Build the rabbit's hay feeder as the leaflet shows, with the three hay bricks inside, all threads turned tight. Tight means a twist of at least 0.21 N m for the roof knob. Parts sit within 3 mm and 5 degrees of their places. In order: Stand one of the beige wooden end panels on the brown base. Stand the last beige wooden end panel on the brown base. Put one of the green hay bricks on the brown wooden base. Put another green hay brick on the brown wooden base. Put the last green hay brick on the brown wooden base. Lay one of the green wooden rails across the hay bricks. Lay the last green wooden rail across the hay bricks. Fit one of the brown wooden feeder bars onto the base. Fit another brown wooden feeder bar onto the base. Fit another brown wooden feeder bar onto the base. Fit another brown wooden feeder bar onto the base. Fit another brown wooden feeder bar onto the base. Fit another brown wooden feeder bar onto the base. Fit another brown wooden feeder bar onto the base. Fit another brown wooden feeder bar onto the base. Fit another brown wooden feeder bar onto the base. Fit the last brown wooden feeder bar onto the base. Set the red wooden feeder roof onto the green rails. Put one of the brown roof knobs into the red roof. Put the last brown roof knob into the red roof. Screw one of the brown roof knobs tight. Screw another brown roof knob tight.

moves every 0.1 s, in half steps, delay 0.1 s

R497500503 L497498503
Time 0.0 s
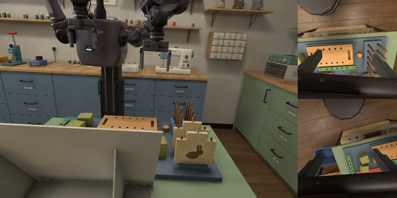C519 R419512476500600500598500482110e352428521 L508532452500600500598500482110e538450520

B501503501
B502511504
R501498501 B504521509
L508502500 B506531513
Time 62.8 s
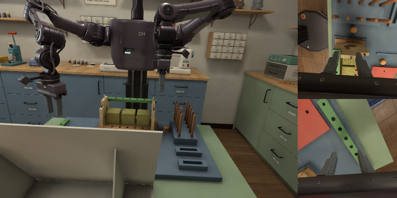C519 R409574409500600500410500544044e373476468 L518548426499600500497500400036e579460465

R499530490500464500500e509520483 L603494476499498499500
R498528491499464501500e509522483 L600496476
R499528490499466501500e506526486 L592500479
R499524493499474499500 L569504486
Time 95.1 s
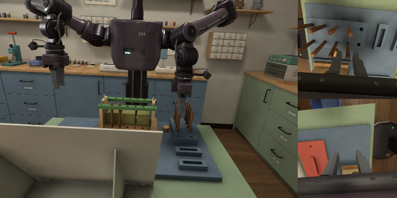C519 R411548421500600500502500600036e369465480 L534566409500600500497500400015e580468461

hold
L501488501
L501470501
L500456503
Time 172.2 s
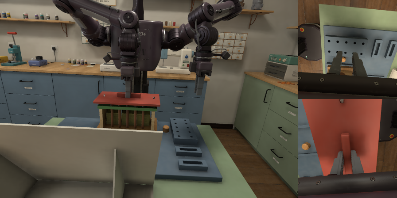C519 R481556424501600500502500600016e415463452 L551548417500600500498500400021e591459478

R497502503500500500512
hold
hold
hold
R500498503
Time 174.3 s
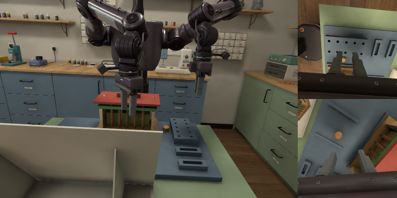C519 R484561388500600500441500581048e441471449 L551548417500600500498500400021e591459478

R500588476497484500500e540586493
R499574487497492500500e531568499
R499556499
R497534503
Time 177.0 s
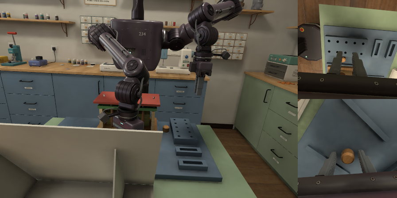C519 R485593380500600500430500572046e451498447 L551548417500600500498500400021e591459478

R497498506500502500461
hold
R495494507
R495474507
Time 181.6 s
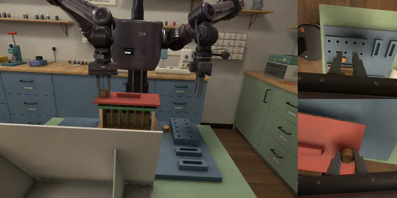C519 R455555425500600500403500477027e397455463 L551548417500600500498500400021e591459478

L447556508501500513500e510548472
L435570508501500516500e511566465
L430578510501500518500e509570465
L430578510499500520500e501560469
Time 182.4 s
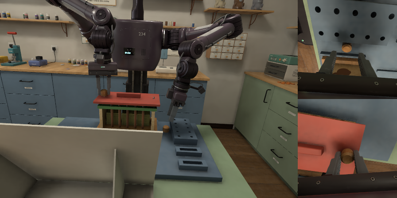C519 R455555425500600500403500476027e397455463 L525579421477597501497501400047e592480466

L486520502
hold
hold
hold
L500516503
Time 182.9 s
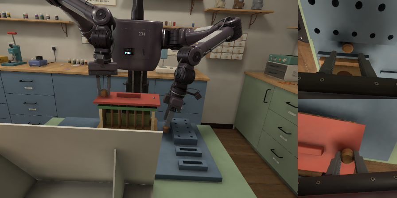C519 R455555425500600500403500477027e397455463 L522583421474597501497500400047e591483465

L500534503e496530490
L500540503
L499532501
L499518501
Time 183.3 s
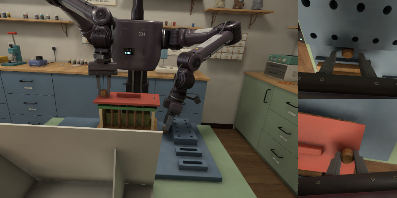C519 R455555425500600500403500477027e397455463 L522589421474597501497501400047e591488463

hold
hold
L500498503500500500460
L499498501500500500460
L499498501500500500460
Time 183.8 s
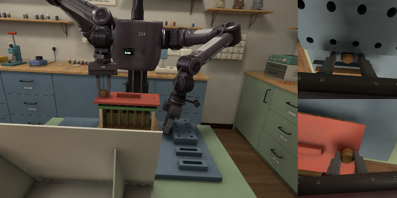C519 R455555425500600500403500477027e397455463 L522592421474597501497500400047e591489463

L499498501500500500460
L499498501500500500469
hold
L499496501
L500478503
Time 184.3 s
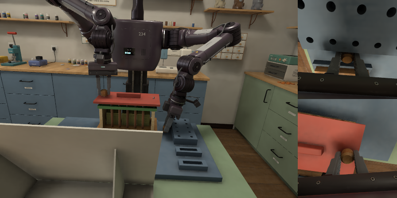C519 R455555425500600500403500477027e397455463 L522592421474597501497500400026e591489463

L500454503
L499428501
L499410501
L497404503500498500500e505460517
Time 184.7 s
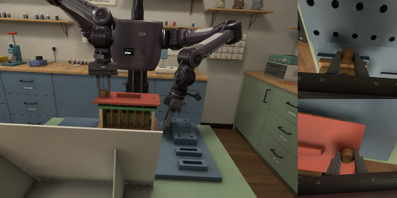C519 R455555425500600500403500477027e397455463 L523582421474597501497500400026e593485466

L494402503500496500500
L489404502501488499500
L484412504501478499500
L479432503500472500500
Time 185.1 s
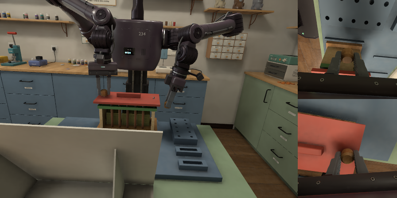C519 R455555425500600500403500477027e397455463 L522561421474597499502500400026e594477470

L477452505500470500500
L474470505500468500500
L474480505500468500500e488486492
L476488506500468500500
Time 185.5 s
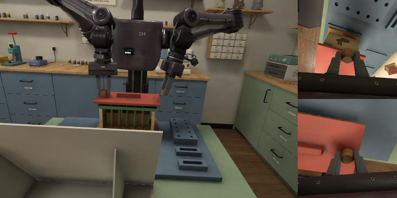C519 R455555425500600500403500477027e397455463 L517549422475597493526500403026e594474471

L477492505500466500500
L477498505501468501500
L477502505500468500500
L479506503500468500500
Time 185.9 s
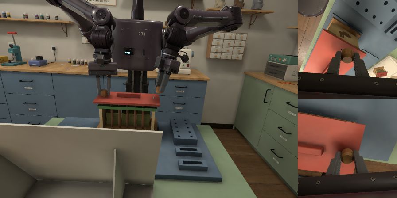C519 R455555425500600500403500477027e397455463 L512548422477597488549500413026e591472469

L480510505500472500500
L484510504500478500500
L489508502500486500500
L494504503
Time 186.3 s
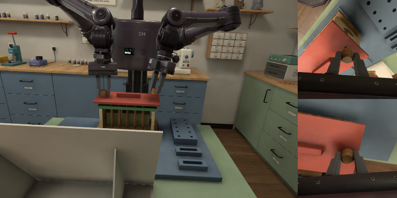C519 R455555425500600500403500477027e397455463 L508550423481597483567500425026e588472465

L498502504499498501500
L500500503
L499498501500500500500
L499498501
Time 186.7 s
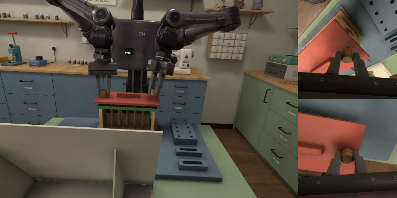C519 R455555425500600500403500477027e397455463 L507550423481596482569500428026e588473465

L499500501
L499506501
L500512503e494498497
L500512503
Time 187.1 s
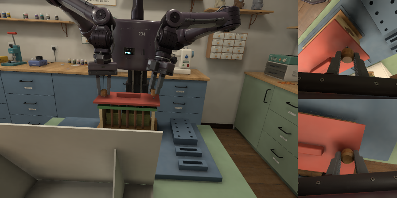C519 R455555425500600500403500477027e397455463 L507551423481597482569500427026e587473464

L499508501
L499510501
L499508501
L500506503
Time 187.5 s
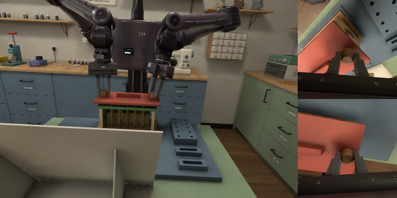C519 R455555425500600500403500477027e397455463 L507553423481596482569500427026e587473464

hold
hold
L499502501
R500502503500498500510 L499502501500500500517
hold
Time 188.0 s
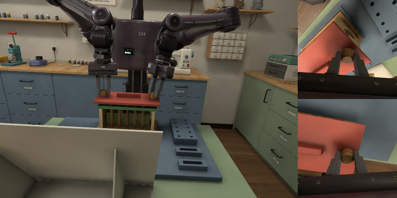C519 R455555425500600500403500477027e397455463 L507554423481597482569500427026e587473464

R499502501500500500500
hold
hold
R500498503
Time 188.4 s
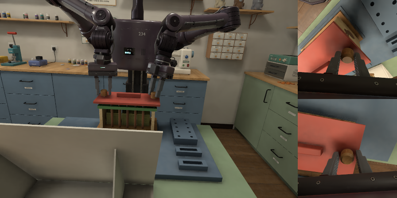C519 R455555424500600500403500476037e397455463 L507554423481597482569500427036e587473464

L499498501501500499500
L498498504505500493500
L501498504510500488500
L500500503518500481500
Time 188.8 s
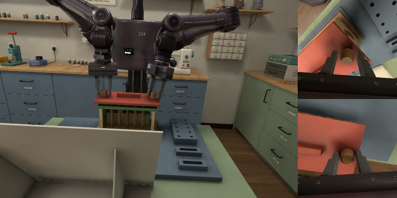C519 R455555425500600500403500476037e397455463 L507555423483597484569500427043e585473463

L500500503521500478500e434470466
L498500504518500481500e440468476
R498500504500492500500 L501498504512500486500
R501498504500454500500e510488505 L501498504506494495500e475484493
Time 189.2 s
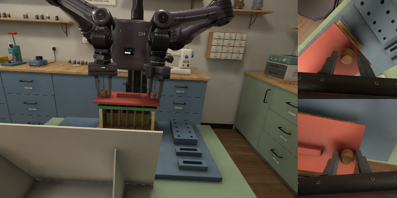C519 R455555424500600500403500476037e397455463 L507555423497600498569500427043e574467457

R503498503500414500500 L503498503501486499500
R500498503500396500500e510490502 L503500503500484500500e492488500
R499498501500394500500e504498499 L500500503500484500500
R499500501500394500500e500504497 L499500501500484500500
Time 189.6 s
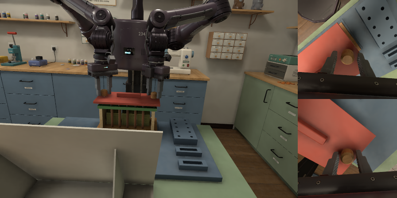C519 R455555425500600500430500428037e399452464 L508555423500600501575501433043e571464457

R499500501500394500500 L499500501500484500500
R501498501500392500500e500504497 L500498503499484499500
R503498503499392499500 L501498504499484499500e496498498
R500498503500394500500e503498497 L500498503500484500500
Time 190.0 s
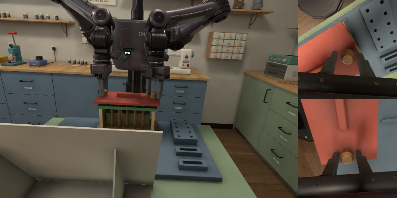C519 R455555425500600500505500400037e399452464 L508555423500600501582500443043e570464457

R499498501499400501500e500506494 L500498503500486500500
R499500501500440500500 L501500501500492500500
R500500503500480500500
hold
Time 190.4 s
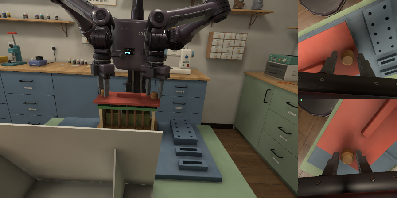C519 R455555425501600500566500425037e398452464 L508555424500600501587500451043e570464457

R500498503500500500463 L500498503500500500460
L500498503500500500460
L499498501499500501460
hold
L500500503500500500500
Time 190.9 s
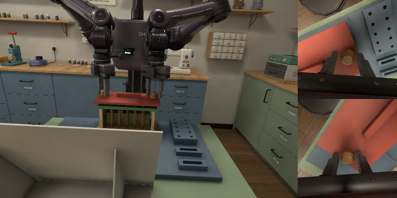C519 R455555425501600500567500426037e398452464 L508555423500600500588500452043e571464457

L500500503500500500470
hold
hold
hold
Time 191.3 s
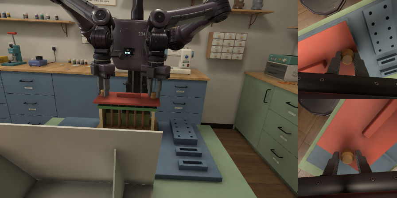C519 R455555425501600500567500426029e398452464 L508555423500600500588500452027e571464457

hold
R500500503500508500500 L500500503500508500500
R500500503500546500500 L500500503500546500500
R500500503500588500500 L500500503500588500500e489484502
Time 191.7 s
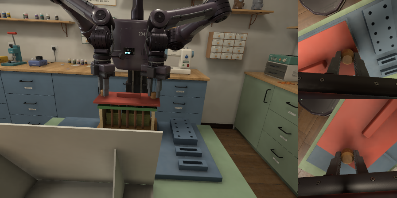C519 R455555425500600500565500424027e398452464 L508555423500600500586500450027e571464457

R500500503500606500500 L500500503500604500500
R500500503499606499500 L500500503500606500500
R500500503500608500500 L500500503500608500500e486480505
R501500501500608500500 L500500503500608500500
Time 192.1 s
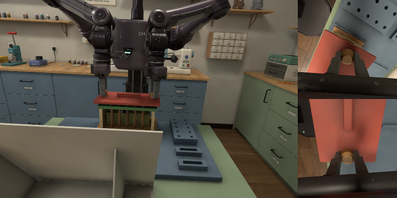C519 R455555425500600500497500400027e395457462 L508555423500600501530501405027e569461458

R501500501500608500500 L500500503499608501500
R500500500500608500500e495518491 L500500503499608501500e486480508
R500500500499608499500 L499500501500608500500
R499500501499608499500 L499500501499608501500
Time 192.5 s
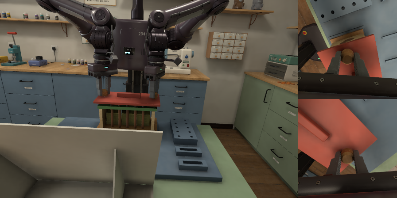C519 R455555425500600500424500435027e394462460 L508555424500600501449501414027e567456460

R499500501500608500500e503502497 L499500501499608501500
R500500500500608500500e507494499 L500500500499608501500e494496503
R501500501500608500500e503502497 L500500500499608501500e502508496
R500500500500608500500e504498499 L500500500500608503500
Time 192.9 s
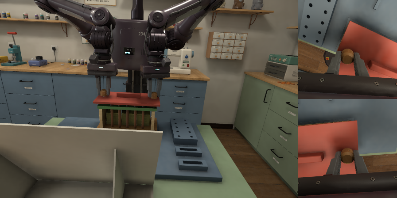C519 R455555425501600500401501512027e393463459 L508555424501600501402501479027e564452461

R499500501500608500500 L499500501500608503500e497498500
R499500501500608500500e501502499 L499500501499610501500e503508494
R499500501500608500500e504496499 L499500501499608501500
R499500501500608500500 L499500501501608501500e502506496
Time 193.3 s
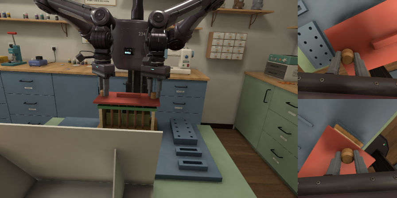C519 R455555425501600500443500582027e393463459 L508555424501600500419500559027e565453461

R500500503500608500500e504500499 L499500501501608501500
R500500503500608500500e504496499 L499500501501608501500e500504497
R500500503500608500500 L500500503499608501500
R500500503500608500500e503502497 L499500501499608501500e503508494
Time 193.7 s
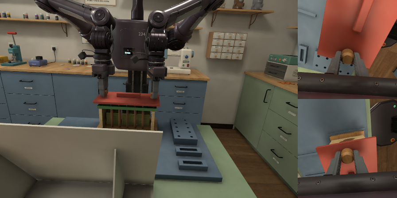C519 R455555425500600500522500598027e393463459 L508555423501600500490500599027e565453461

R500500503500608500500e506494500 L499500501500608500500
R500500503500608500500 L500500503500608500500
R500500503499608499500 L500500503499608501500
R500500503499600499500e499510496 L500500503500600500500
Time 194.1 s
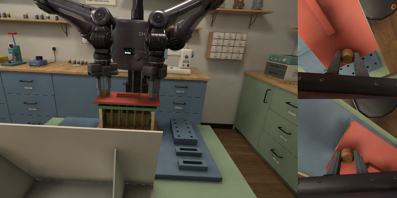C519 R455555424500600500587500549027e392464459 L508555423500600501567499575027e564451462

R498500504500562500500 L498500504500562500500
hold
L500500503
hold
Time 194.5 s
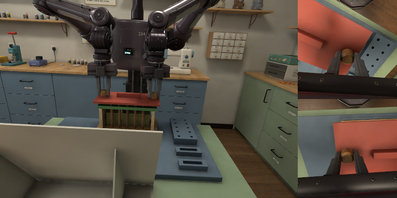C519 R455555424501600500600499503027e392466459 L508555423501600500594499535027e562449463

R500500503500500500510 L500500503500500500510
hold
hold
L500498503499500501500
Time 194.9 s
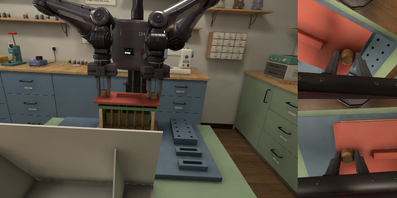C519 R455555425501600500600499503036e392466459 L508555423501600501594499535037e562449463

R500498503500492500500 L500498503499492501500
R501498501500454500500e508488500 L501498501500454500500
R501498501499414501500 L501500501500414500500
R500498503499398501500 L500500500500398500500
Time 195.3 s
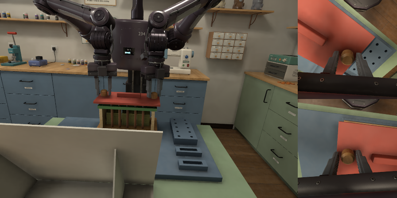C519 R455555425501600500596500527037e392465459 L508555424500600501582500557037e563450463

R500500503500394500500e511482506 L500498503500396500500
R500498500500394500500 L500498503500396500500
R500498503499394501500 L500500503500394500500
R500498503499394501500e514480506 L500498503500394500500
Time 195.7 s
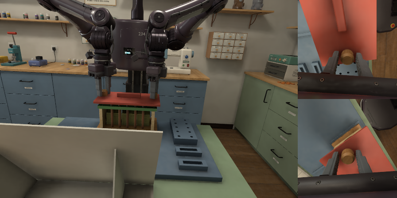C519 R455555424501600500546500589037e394460460 L508555424500600500516500599037e567455460

R500498503500392500500 L500498503500394500500e502516490
R500498503500394500500 L500500503501394499500
R499500501499394501500 L499500501501394499500
R499500501499392501500e518480508 L499500501499396499500
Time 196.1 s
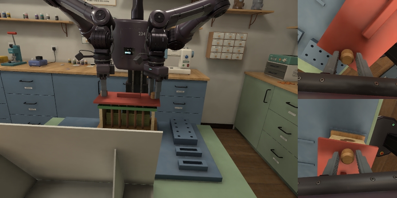C519 R455555425501600500466500594037e396456462 L508555424500600501438499579037e569459458

R500498503500394500500 L501498501499396499500
R500498503500394500500e506496500 L501498504500394500500e505516493
R500498503500394500500 L500498503500394500500e496498498
R499500501500394500500e502502496 L499498501500394500500e493496498
